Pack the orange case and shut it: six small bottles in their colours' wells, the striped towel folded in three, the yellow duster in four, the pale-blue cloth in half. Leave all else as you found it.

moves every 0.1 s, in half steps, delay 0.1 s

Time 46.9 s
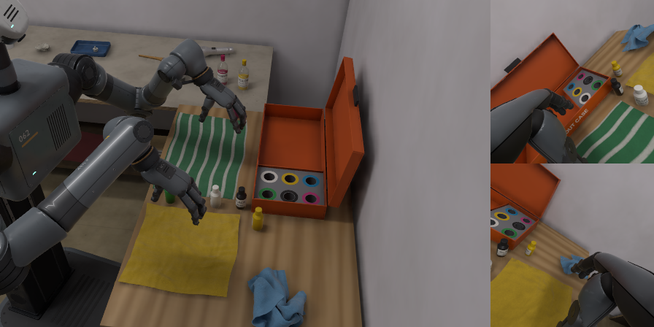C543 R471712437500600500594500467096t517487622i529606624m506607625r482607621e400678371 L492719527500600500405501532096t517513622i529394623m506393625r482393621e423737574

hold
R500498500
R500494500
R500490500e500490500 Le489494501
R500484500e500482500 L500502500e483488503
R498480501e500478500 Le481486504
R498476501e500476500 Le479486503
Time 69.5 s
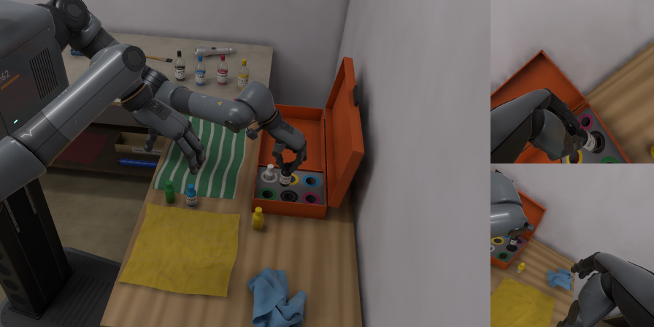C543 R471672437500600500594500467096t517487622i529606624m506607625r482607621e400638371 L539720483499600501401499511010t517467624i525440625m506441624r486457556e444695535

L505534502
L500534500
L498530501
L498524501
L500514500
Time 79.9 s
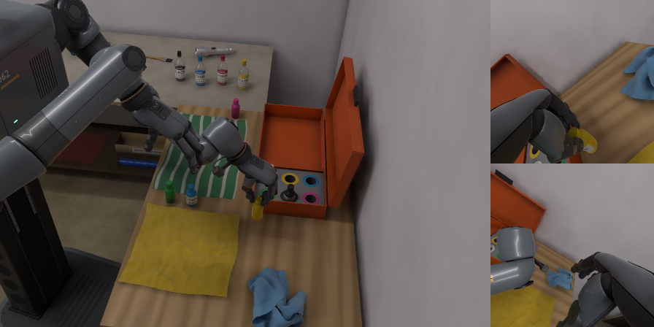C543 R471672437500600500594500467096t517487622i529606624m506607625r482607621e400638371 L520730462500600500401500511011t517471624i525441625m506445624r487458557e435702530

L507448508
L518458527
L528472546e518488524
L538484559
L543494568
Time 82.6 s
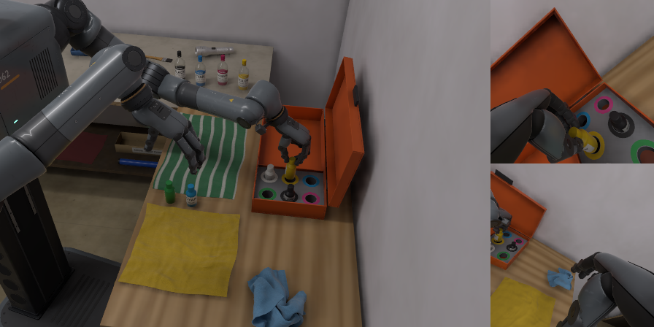C543 R471672437500600500594500467096t517487622i529606624m506607625r482607621e400638371 L546731502500600500401500512010t517470623i525441624m506445624r486457556e442696545

L502516499
L500518500
L500518500
L500518500
L500518500
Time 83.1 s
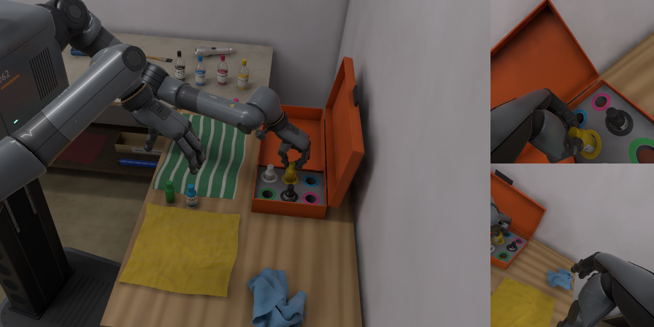C543 R471672437500600500594500467096t517487622i529606624m506607625r482607621e400638371 L546736502500600500401500512010t517470623i525441624m506445624r486457556e441697544

L498518501
L498514501
L500510500
hold
hold
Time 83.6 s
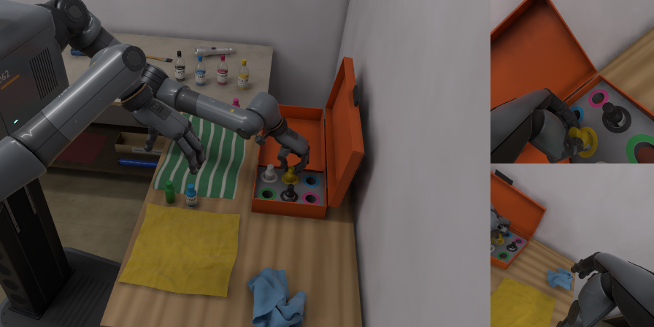C543 R471672437500600500594500467096t517487622i529606624m506607625r482607621e400638371 L546740502500600500401500512010t517470623i525441624m506445624r486457556e441697543

hold
Lt500496499i500503499m500501499
Lt500499500i500501500m500501500
Lt500501500i500499500m500499500
Lt500501500i500498500m500498500
Lt500502500i500497500m500497500
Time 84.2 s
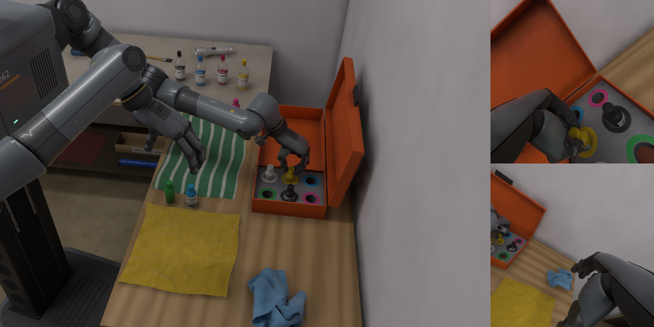C543 R471672437500600500594500467096t517487622i529606624m506607625r482607621e400638371 L546740502500600500401500512013t517472624i525440625m506444625r486457556e441697543

Lt500503500i500497500m500497500
Lt500508500i501491500m500488500r500502504
Lt500508500i501489500m500485500r500503506
Lt500505500r500503507
Lt500501500r500501506
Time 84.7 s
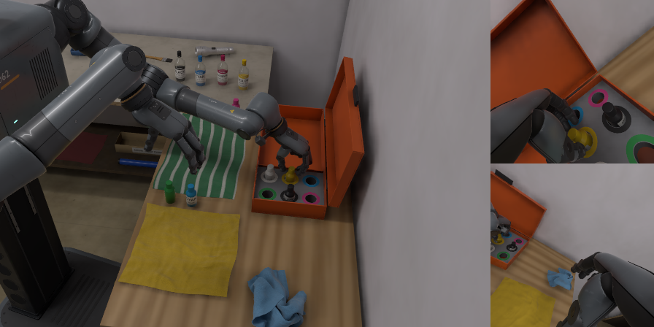C543 R471672437500600500594500467096t517487622i529606624m506607625r482607621e400638371 L546740502500600500401500512033t516480624i526430625m506431625r487459561e441697543

Lt500499500r500500504
hold
Lr500500501
Lr500500501
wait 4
L500492500
L500480500
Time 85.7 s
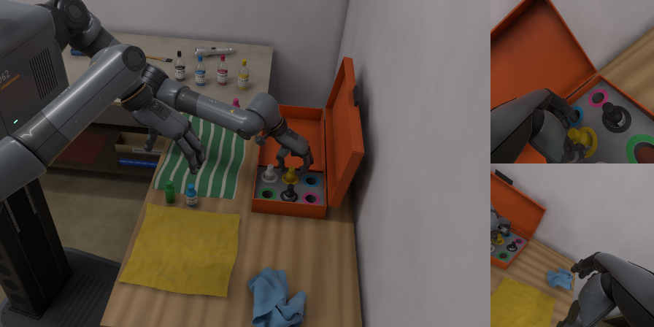C543 R471672437500600500594500467096t517487622i529606624m506607625r482607621e400638371 L546740502500600500401500512036t517479624i526427625m506427625r487460567e441697543

L500466500
L495460498
L478460494e495502516
L459466489
L437480483
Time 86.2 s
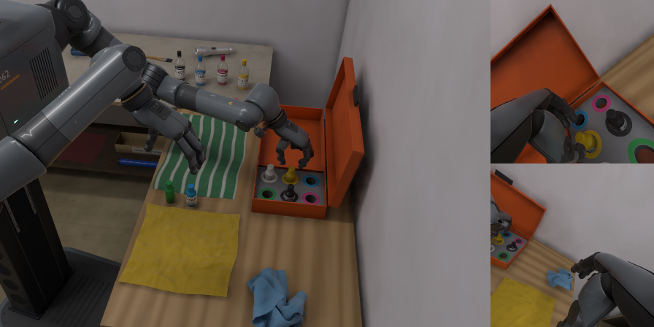C543 R471672437500600500594500467096t517487622i529606624m506607625r482607621e400638371 L545732501500600500401500511036t517479624i526427625m506427625r487460567e441697545

L420494481
L414500478
L413502476
L413502476
L413502476
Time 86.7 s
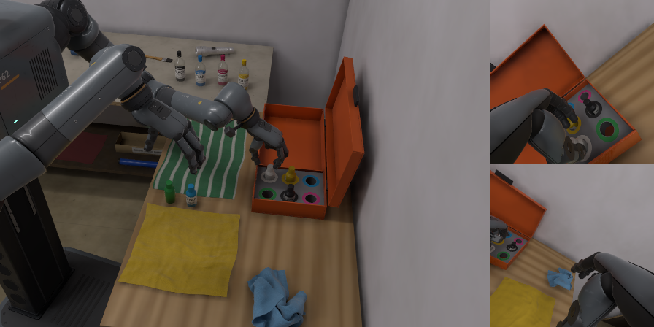C543 R471672437500600500594500467096t517487622i529606624m506607625r482607621e400638371 L524729496501600500401501511036t517479624i526427625m506427625r487460567e429705550

L413502476
L413500476
L413500476501502502500e456516511
L413502476e456512511
L414502478
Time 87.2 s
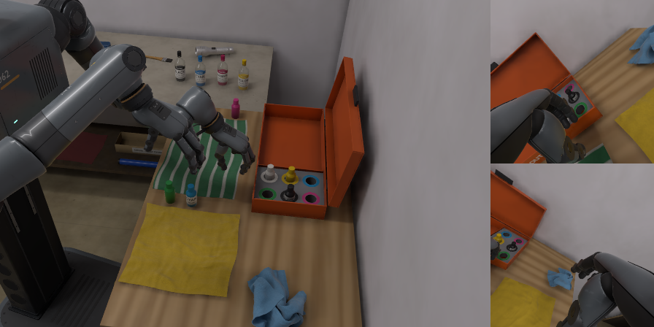C543 R471672437500600500594500467096t517487622i529606624m506607625r482607621e400638371 L500729490501600500401501512036t517479624i526427625m506427625r487460567e415711553

L414502478
L414504478
L421510478
L445518485
L470526492
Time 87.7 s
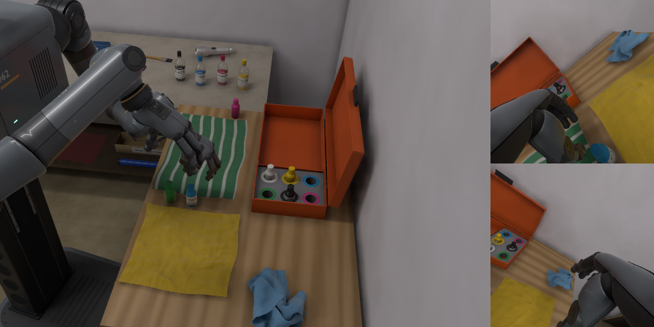C543 R471672437500600500594500467096t517487622i529606624m506607625r482607621e400638371 L477730484501600500401501512036t517479624i526427625m506427625r487460567e401714555

L489528497
L497530499
L500530500
L498528501
L498522501
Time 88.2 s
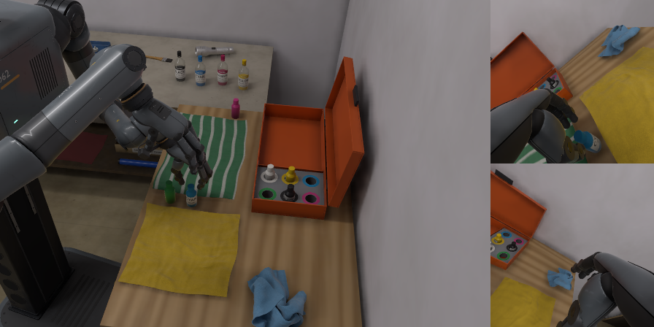C543 R471672437500600500594500467096t517487622i529606624m506607625r482607621e400638371 L473737483500600500401500512036t517479624i526427625m506427625r487460567e397715556

L500516500
L500508500
Le506498506
hold
hold
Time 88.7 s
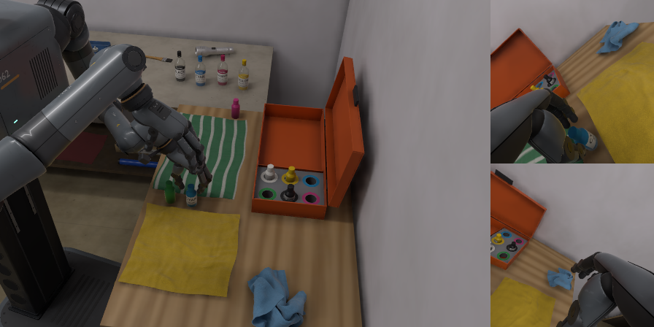C543 R471672437500600500594500467096t517487622i529606624m506607625r482607621e400638371 L473741483500600500401500512036t517479624i526427625m506427625r487460567e396714557

Lt500497500i500503500m500503500
Lt500494500i500505500m500505500
Li500505500m500505500
Lt500495500i500505500m500505500
Lt500496500i500505500m500505500
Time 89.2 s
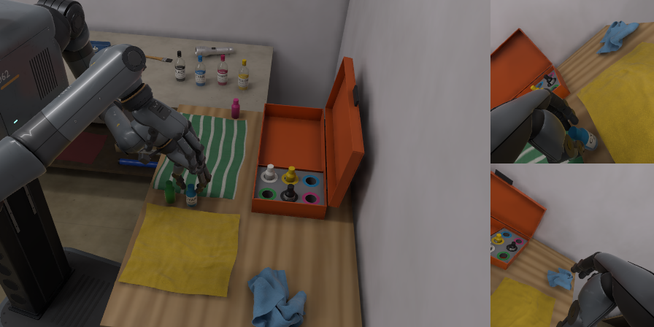C543 R471672437500600500594500467096t517487622i529606624m506607625r482607621e400638371 L473741483500600500401500512026t517474624i525432625m506432625r487460567e397714557

Lt500496500i499505500m500505500
Lt500496500i499505500m500505500
Lt500495500i499505500m500505500
Lt500495500i499506500m500505500
Lt500501500i500501500m500506500
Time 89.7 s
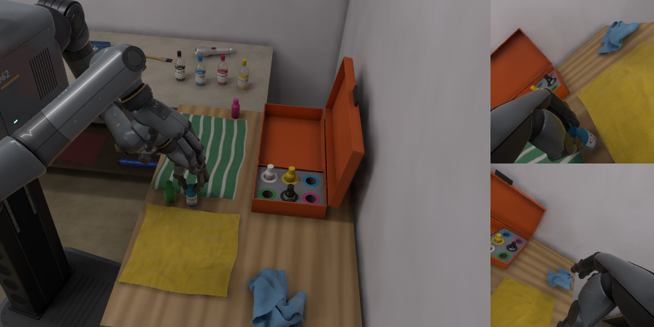C543 R471672437500600500594500467096t517487622i529606624m506607625r482607621e400638371 L473741483500600500401500512013t516469624i525438625m506440625r487460567e397714557

Lt500501499m500506499
Lt501492498i500505499m500502499
Lt501486497i499507498m500501498r500500497
Lt501487497
Lt501488497m500503498r500500497
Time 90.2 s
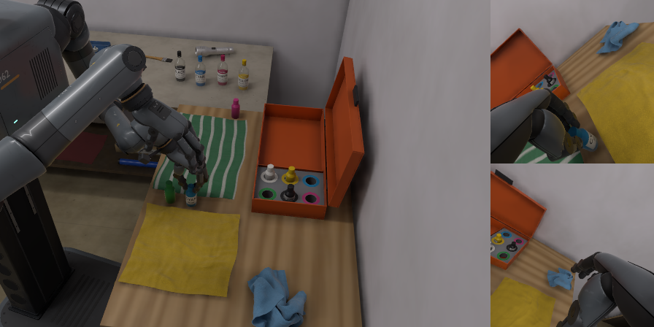C543 R471672437500600500594500467096t517487622i529606624m506607625r482607621e400638371 L473741483500600500401500512011t516468624i525440625m506442625r487460565e397714557

Lm500504498r500500497
Lr500500497
Lr500500497
hold
Lr500499497
hold
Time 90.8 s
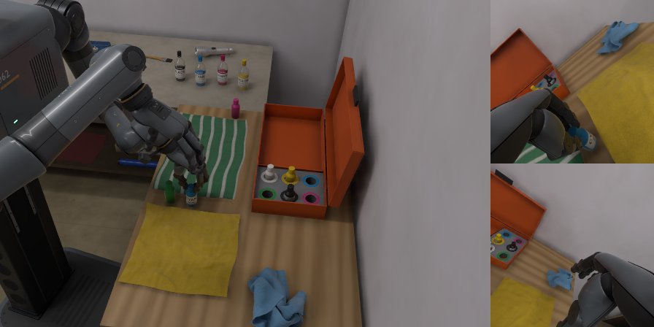C543 R471672437500600500594500467096t517487622i529606624m506607625r482607621e400638371 L473741483500600500401500512011t516468624i525440625m506442624r487460560e397714557

hold
Lt502490497r500499498
hold
hold
L500488500
L500476500
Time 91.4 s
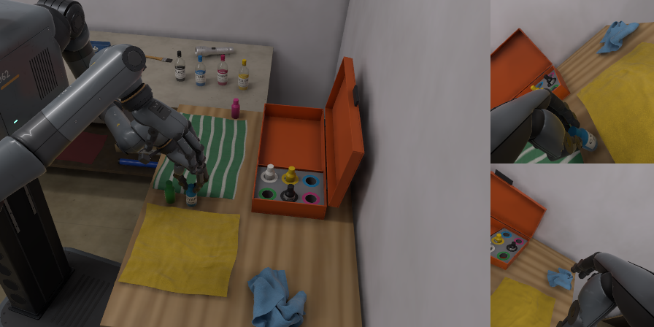C543 R471672437500600500594500467096t517487622i529606624m506607625r482607621e400638371 L473741483500600500401500512011t516468624i525440625m506442624r487458556e397714557

L502460499
L502448499
L500442500
L500444500
L504446500
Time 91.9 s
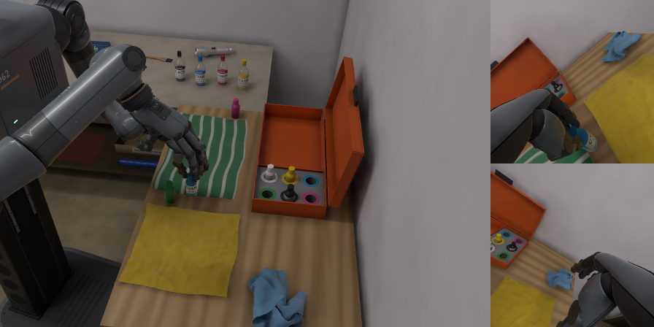C543 R471672437500600500594500467096t517487622i529606624m506607625r482607621e400638371 L473729483500600500401500512011t516468624i525440625m506442624r487458556e399715555

L514448501
L541462507
L565476514i499508498r500499500
L579488517
L583496517
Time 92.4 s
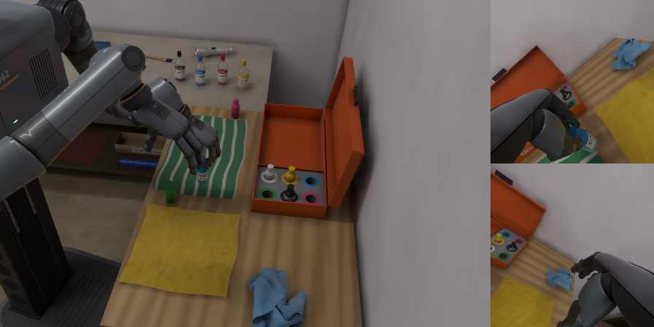C543 R471672437500600500594500467096t517487622i529606624m506607625r482607621e400638371 L483719485500600500401500512011t516468624i525440625m506442624r486458556e408714550

L583500517e547484498
L582500518t503488497i499509497
L582498518t503486496m500505498
L583498517i499510496
L583500517
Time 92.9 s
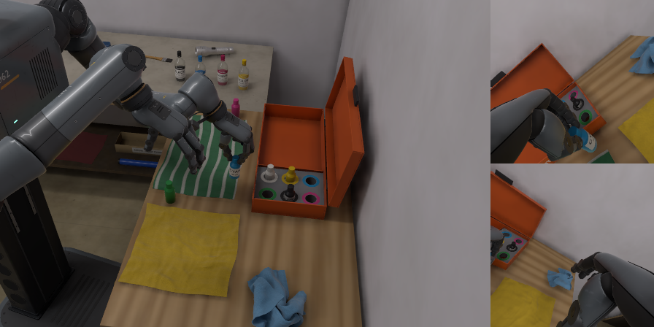C543 R471672437500600500594500467096t517487622i529606624m506607625r482607621e400638371 L506718489499600500401499512010t517468624i525440626m506442624r486457556e421710548

L582500518
L582500518
L581500516
L581498516
L583498517
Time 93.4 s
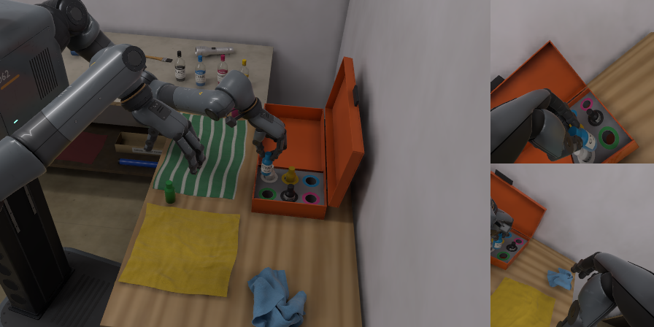C543 R471672437500600500594500467096t517487622i529606624m506607625r482607621e400638371 L529719494499600501401499512010t517468624i525440625m506442624r486457556e434703545

L583500517
L582500518499498498500
L582500518
L579502517
L570510513
